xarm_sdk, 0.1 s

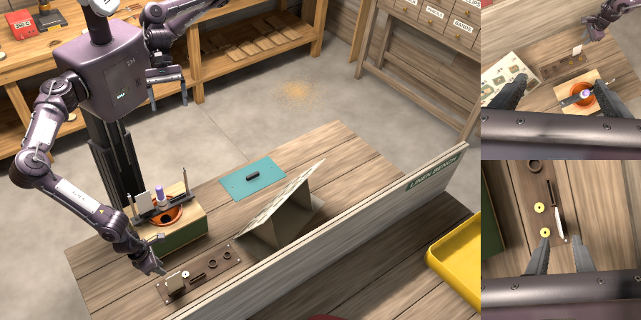R 552 -335 928, 24 28 -93, 88 -46 8, 30. L 385 -35 1369, 49 -40 -78, -73 -67 -11, 92. Base. Camera 1211 -729 2231, -42 54 -73, 79 61 -1
right.set_servo_cartesian([552.4, -335.5, 927.6, 174.8, -21.1, 64.1])
right.set_gripper_position(233)
left.set_servo_cartesian([385.2, -34.5, 1369.5, -171.6, -38.3, -52.5])
left.set_gripper_position(711)
base.move(0.0, 0.0, 0.0)

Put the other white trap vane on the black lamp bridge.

right.set_servo_cartesian([552.6, -334.9, 927.9, 174.8, -21.0, 64.1])
left.set_servo_cartesian([385.4, -33.6, 1369.4, -171.7, -38.4, -52.5])
base.move(-7.4, -18.8, 3.9)
